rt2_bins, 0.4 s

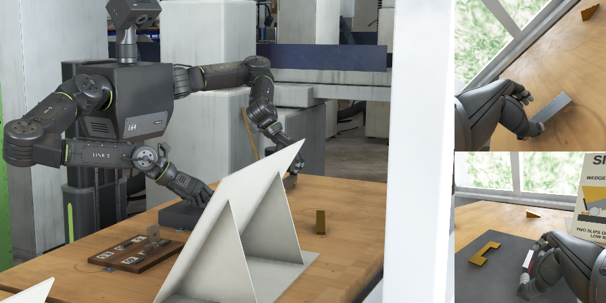R 453 -160 55, -6 62 -78, 100 9 0, 29, tips 12 11 91, 14 67 92, 5 37 56, -8 35 49, -19 34 45. L 476 260 67, 0 0 -100, -98 -20 0, 44, tips 12 -11 104, 18 -67 106, 3 -68 105, -10 -68 102, -23 -69 92. Base. Camera 1479 -1513 525, -56 81 -19, 82 57 -1

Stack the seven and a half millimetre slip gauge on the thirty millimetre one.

0 129 122 136 128 128 128 159 129 128 128 128 128 128 128 128 130 128 127 131 129 127 131 128 128 128 128 128 128 116 128 128 128 128 128 128 128 128 128 128 128 128 128 128 128 128 128 128
